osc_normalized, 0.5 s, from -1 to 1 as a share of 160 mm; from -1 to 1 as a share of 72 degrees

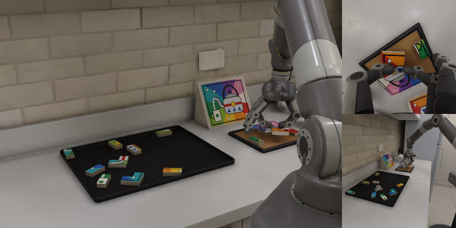R 382 -538 54, 3 2 -100, 87 49 3, 19, tips 0 -23 158, 30 94 176, 0 19 160, -30 95 176. Base. Camera -93 733 562, 55 -76 -33, -81 -58 -1

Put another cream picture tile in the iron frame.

[-0.200, -0.272, -0.054, 0.004, 0.000, 0.405, 0.95, 0.000, 0.000, 0.000, 0.000, 0.000, 0.000, 0.000, 0.000, 0.000, 0.000, 0.000, 0.000, 0.000, 0.000, 0.000]
